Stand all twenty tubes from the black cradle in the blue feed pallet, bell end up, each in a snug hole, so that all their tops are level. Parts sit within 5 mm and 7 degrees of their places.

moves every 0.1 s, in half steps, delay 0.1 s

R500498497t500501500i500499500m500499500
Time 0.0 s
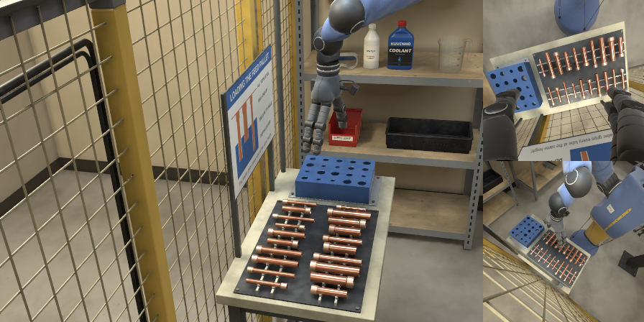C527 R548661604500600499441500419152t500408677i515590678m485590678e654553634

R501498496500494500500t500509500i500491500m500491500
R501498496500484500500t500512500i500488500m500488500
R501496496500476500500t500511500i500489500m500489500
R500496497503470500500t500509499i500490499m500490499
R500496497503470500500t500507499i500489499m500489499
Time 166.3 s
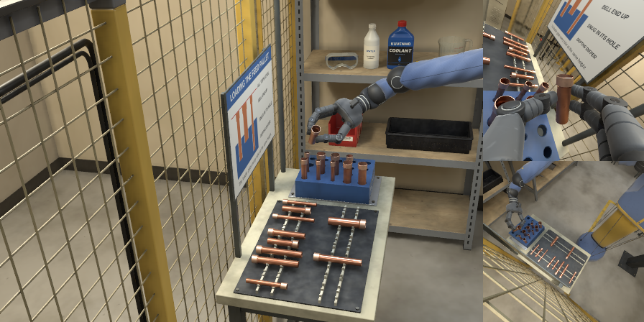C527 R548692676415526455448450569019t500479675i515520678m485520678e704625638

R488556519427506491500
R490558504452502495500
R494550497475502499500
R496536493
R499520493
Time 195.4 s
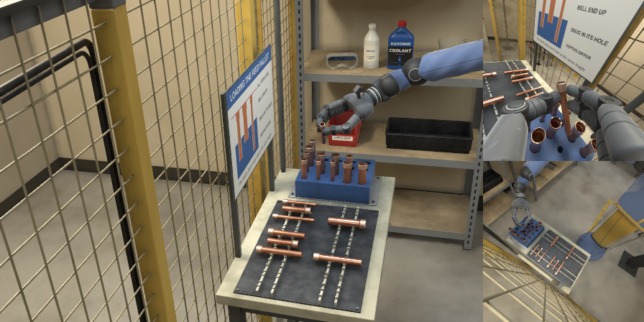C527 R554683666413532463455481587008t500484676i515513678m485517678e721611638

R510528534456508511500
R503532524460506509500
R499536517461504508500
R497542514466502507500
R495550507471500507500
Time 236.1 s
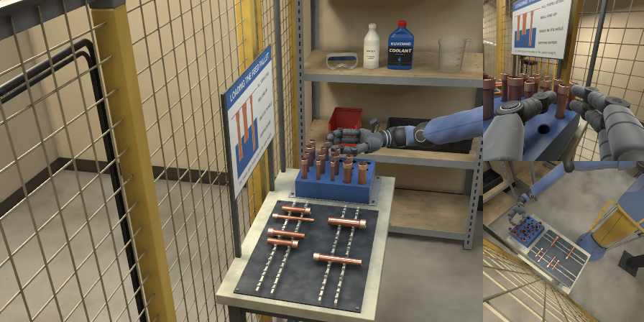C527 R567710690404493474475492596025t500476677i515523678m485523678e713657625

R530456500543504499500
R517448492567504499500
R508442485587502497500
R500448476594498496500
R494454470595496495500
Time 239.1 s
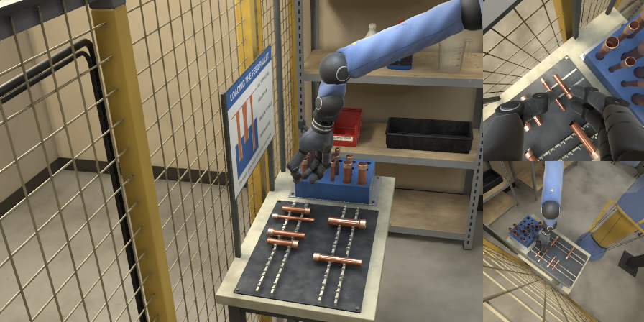C527 R531704622475595518581510558025t500475677i515523678m485523678e654589639

R456548446522414453500e344492439
R458542457515426460500e366494438
R465544467509442468500e394508445
R474540486507464480500
R480538496503480489500
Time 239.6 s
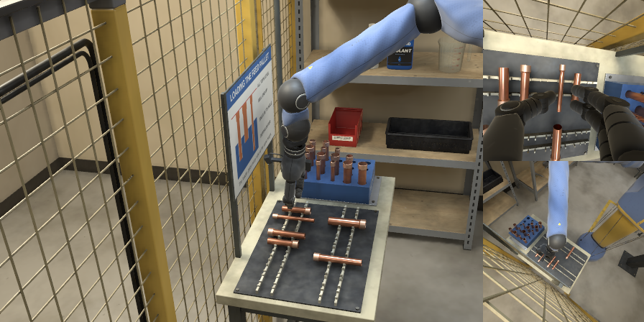C527 R521716612496597523524479595025t500475677i515523678m485523678e619585625

R487532504
R491524505
R494512503
hold
hold
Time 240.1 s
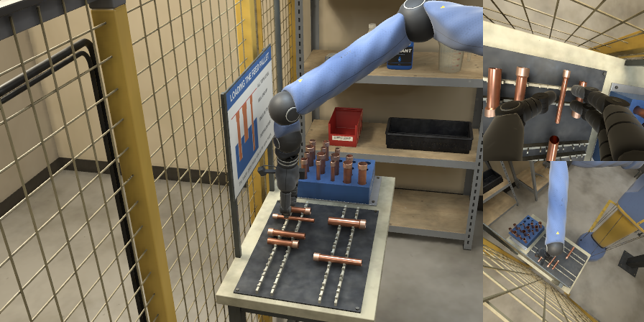C527 R518723613498597523519477596025t500475677i515523678m485523678e612590621

hold
Rt500505500m500493500
hold
Rt500504500
hold
hold
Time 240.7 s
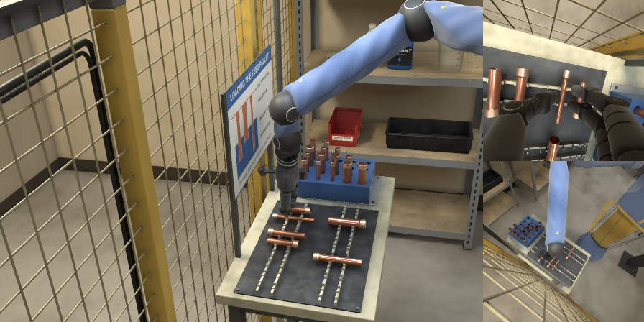C527 R518723613498597523519477596018t500480677i515523678m485517678e612590621

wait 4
R497508503
R491520508500502503500
R487526509
R487526509499500501500
R488524508
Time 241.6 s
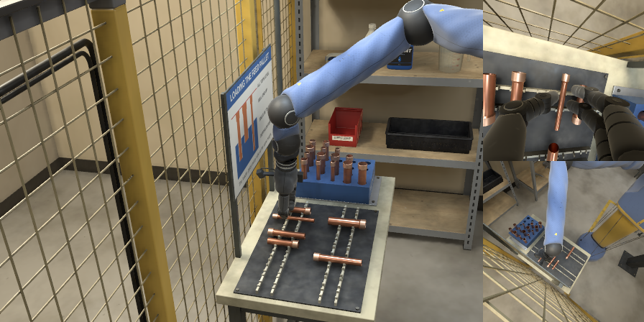C527 R516727615497597523520478595017t500480677i515523678m485516678e611592621

R487520509
R487514506
R490510504
R494504500
Rm500501501
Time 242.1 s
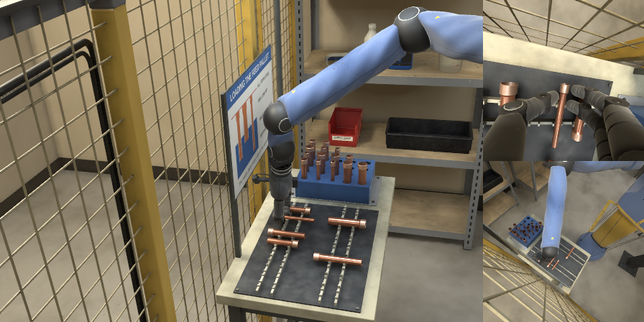C527 R513732617497597522520479596017t500480677i515523678m485516677e609596619

hold
hold
R500496497t500505500i500496500m500494500
hold
Rt500505500i500496500
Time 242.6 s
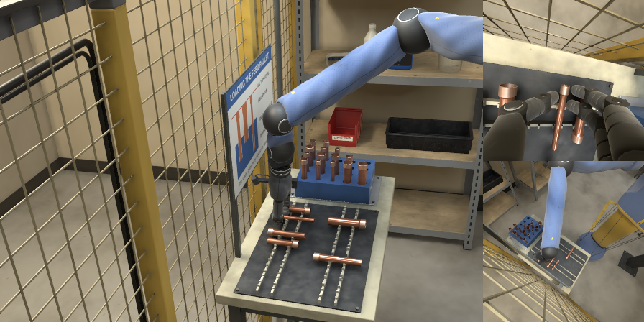C527 R513733617497597522520479596016t500481677i515523678m485516678e608597619

Rt500500499i500496500m500499499
Rt500504498i500498499m500495498
Rt500511495i500493497m500490495
Rt500518493i500489496m500485494
Rt500518492i500488495m500484493
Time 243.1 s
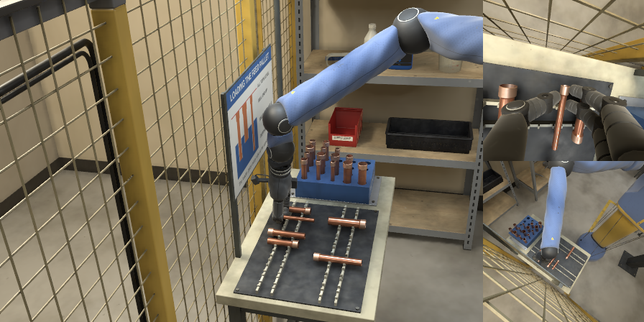C527 R513733618497597523520479596010t500484676i515519678m485514678e608597618

R504492496t500515494i500490497m500486495
R513486494t500511495i500492497m500488495
R522478491
R530470489t500512495i500491497m500487495
R529458490500504500500t500511495i500492497
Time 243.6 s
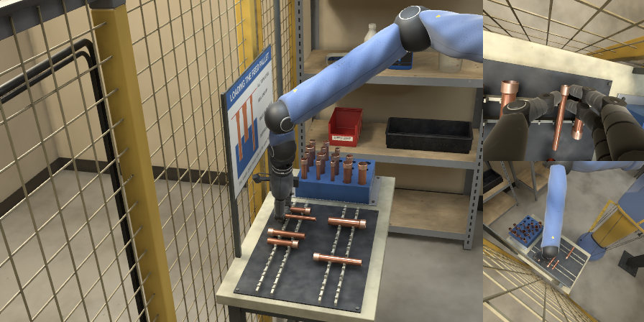C527 R515731617497597523519478596008t500485676i515519677m485513678e610595620

R529452490499508501500
R530450494495520507500t500512495i500491497
R537448505494538514500t500514494i500490497m500487495
R543446512489558524500t500516493i500489496m500485494
R550444517481576533500t500514494i500490497m500487495
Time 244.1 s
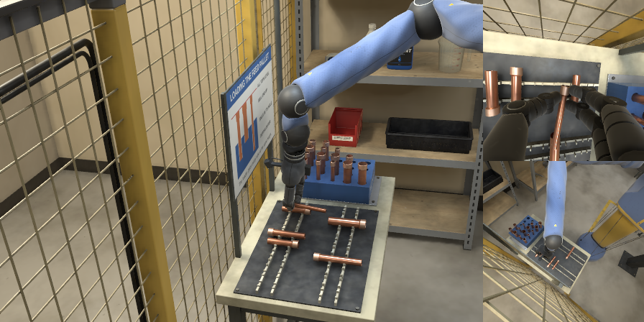C527 R523720616494598521535482592008t500485676i515519677m485513678e622589627

R557446521476590538500t500516493i500489496m500485494e640514556
R560452524470596538500t500517493i500488496
R557456524463598539500
R557464524459598538500m500484493e660532533
R554464527453598535500
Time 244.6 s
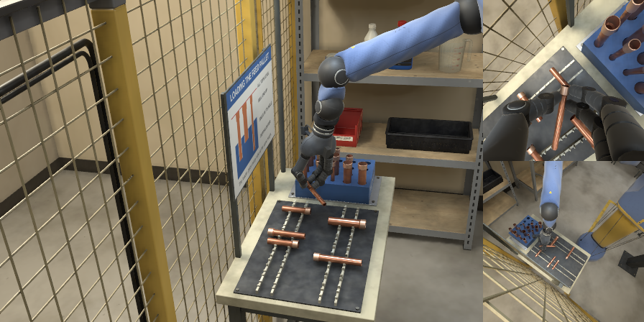C527 R537707622475596511591520537008t500485676i515518677m485513678e658593640

R554466527448596531500
R552468528443594530500
R551470527439590528500
R551472527434586525500e634522489
R552474528430584524500e628518483
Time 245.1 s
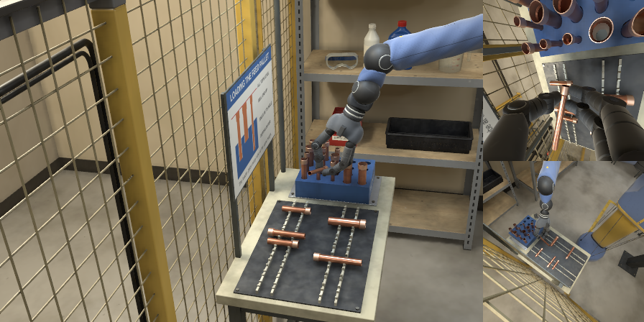C527 R550698629453588498573538443008t500486676i515518677m485513678e696601643

R550476528424582520500e621516479
R550478528418580517500e609510477
R550480528414574516500
R547480528412570513500
R547482528410566508500
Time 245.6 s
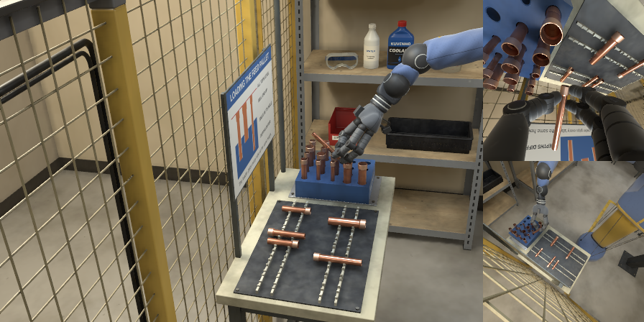C527 R563692637433573484506485401008t500485676i515518677m485513678e726603638

R544482528409560507500
R543486526408554506500
R541488525409548504500
R540490523409542501500
R536490522411534500500
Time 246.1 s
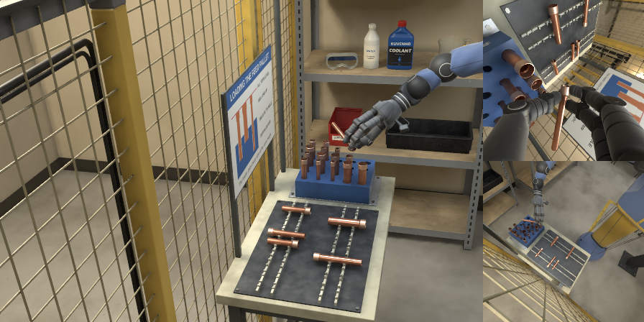C527 R574687644419552473465419453008t500485676i515518677m485513678e743604632

R532492520412530499500
R527496518415526499500
R527496518418520496500
R526498517418516496500e493520501
R522500515418512496500e483526505
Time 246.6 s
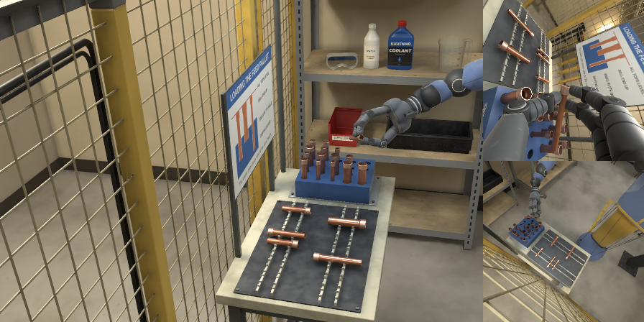C527 R582685650412529463459415533008t500485676i515518677m485513678e747606629

R518504514421508496500
R515508511424504496500
R511512509428500498500
R505516509429498499500
R500524506441496500500
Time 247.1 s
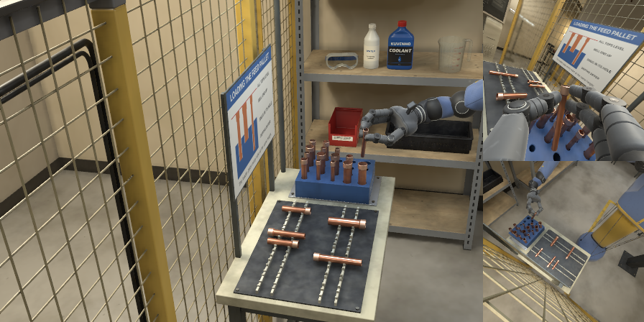C527 R587685655410505457458460582008t500485676i515518677m485513678e743614630

R497532500457496501500
R496534498476496503500
R497530497e481560491
R499520496t500515493i500489496m500486494
Rt500511495i500492497m500489495
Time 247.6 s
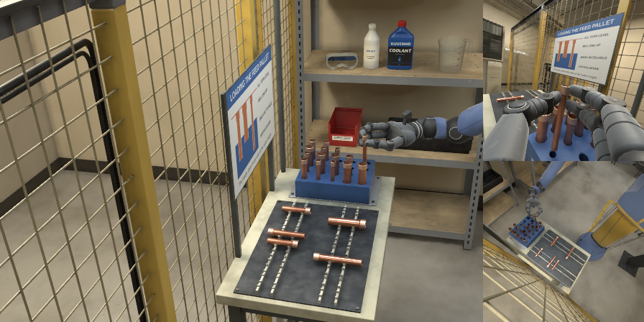C527 R587693656412490454455489589008t500485676i515518677m485513678e737631629

hold
hold
Rm500489496
R500498497499500501500
R502502496498500504500
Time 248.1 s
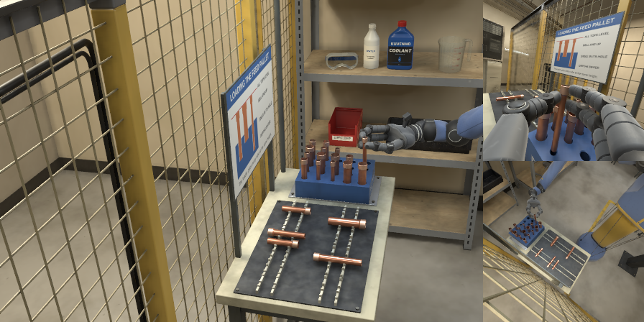C527 R587694656412490454455489589008t500485676i515518677m485513678e736632629

R502504496e496534490
R500504497e498532489
R499508496e495528491
R499508496e493526493
R500506497e496524493
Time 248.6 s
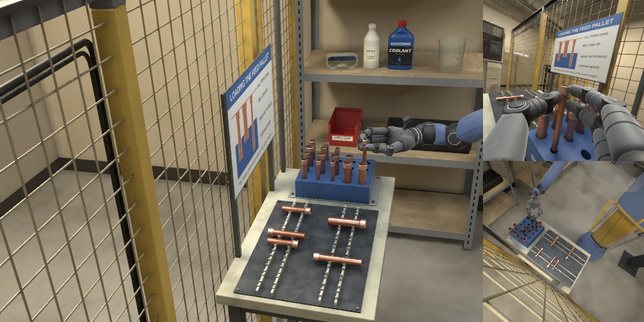C527 R587696656412488454455489589008t500485676i515518677m485513678e736637627

R500502497e497520494
R500498497
hold
hold
hold
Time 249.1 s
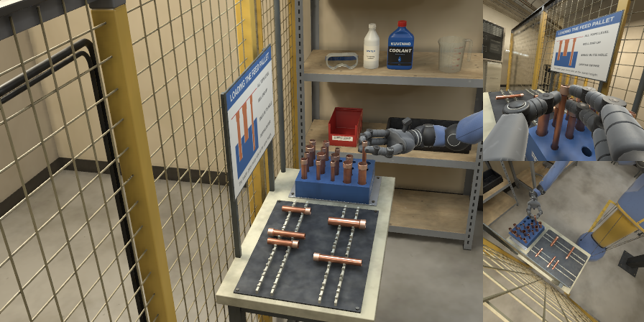C527 R587698656412488454455489589008t500485676i515518677m485513678e737639626

R500506497
R500516497
R499528496e491540487
R500534497e492548483
R502536496e490550483
R500532497e489542485
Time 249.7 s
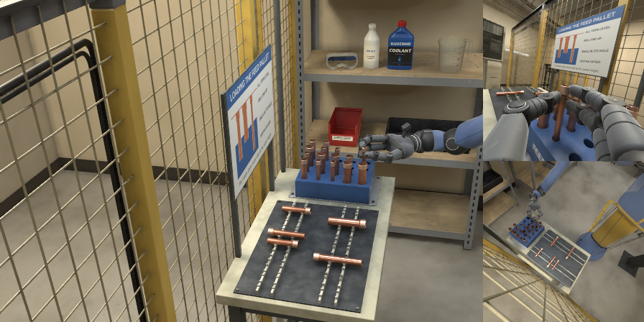C527 R587704656412488454455489589008t500485676i515518677m485513678e736644624

R499528496e489534488
R499520496e489528491
R500512497
R501506499
hold
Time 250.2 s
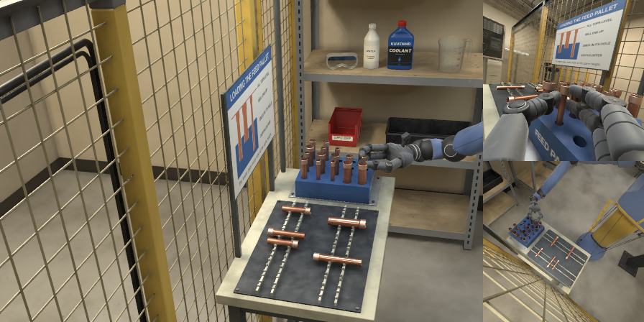C527 R587711656412488454455489589008t500485676i515518677m485513678e735651622

R500498497
hold
Rt500512495i500491497m500488495
Rt500510496i500493497m500490496
Rt500503499i500498499m500497499
Rt500499500i500501500m500501500
Rt500498500i500502500m500502500
Rt500497500i500503500m500503500
Rt500496500i500504500m500504500
Rt500493500i500506501m500509500
Ri500503501m500507500
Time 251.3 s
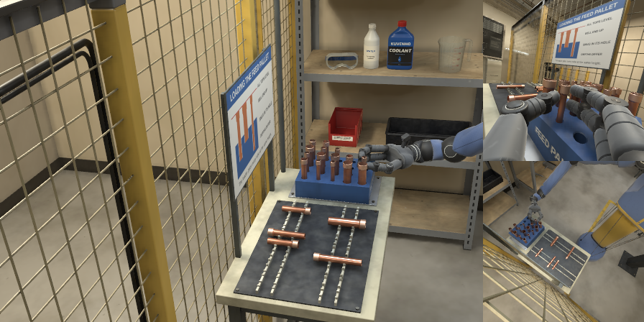C527 R587712656412488454456489589015t500481677i515522677m485516679e734651622

Ri500499500
Ri500498500
R503496497
R511494503
R522492510
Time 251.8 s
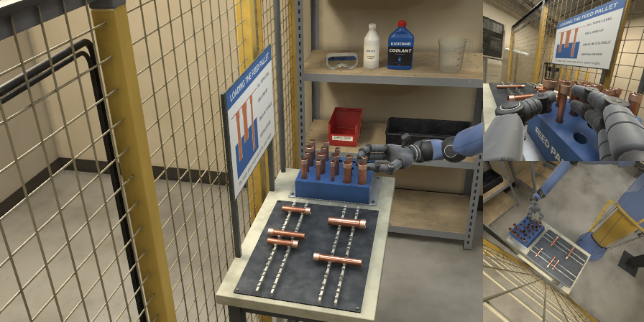C527 R587712656412488454456489589025t500476677i515523678m485523679e734651622

R535482514
R542472516503500500500
R535460514514504498500
R521448505529506496500
R501438489543508494500
